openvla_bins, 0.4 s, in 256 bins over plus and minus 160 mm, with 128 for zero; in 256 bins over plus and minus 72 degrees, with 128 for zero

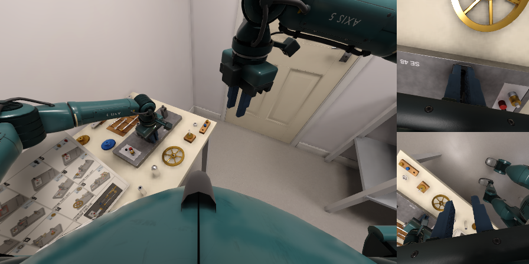R 94 -62 376, -1 65 76, 47 67 -57, 28. L -200 33 692, -6 60 79, -54 65 -53, 8. Base. Head 0 50. Camera 592, 0 -64 -77

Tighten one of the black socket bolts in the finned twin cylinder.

128 128 128 128 128 128 64 127 129 127 128 149 153 0 128 128 128 128 128
